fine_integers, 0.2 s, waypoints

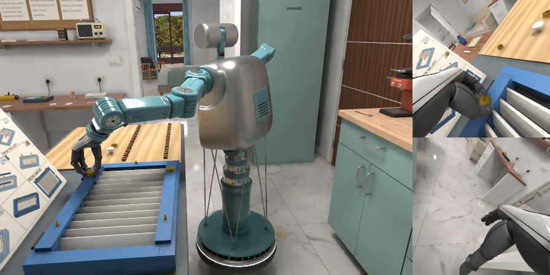R 262 -394 795, -8 0 -100, 100 0 -8, 96, tips 15 -12 123, 21 106 124, 4 106 125. L 107 802 948, 0 0 -100, -96 -30 0, 22, tips 14 -27 125, 22 -66 126, 4 -62 125. Base. Camera -653 1304 1340, 51 -79 -33, -84 -54 -2
26158,-39432,79544,-21799,-21828,850,9600,1502,-1201,12308,2122,10563,12425,404,10632,12533,10719,80197,94826,25267,-18611,-27,2199,1442,-2706,12473,2170,-6594,12600,366,-6217,12457,0,0,0

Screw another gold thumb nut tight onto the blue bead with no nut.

26131,-39452,79565,-21835,-21862,789,9600,1500,-1198,12309,2123,10560,12426,403,10630,12534,10603,80140,94820,29892,-9561,-55,3357,1444,-2211,12372,2170,-7171,12506,365,-7016,12463,-28,-4,3
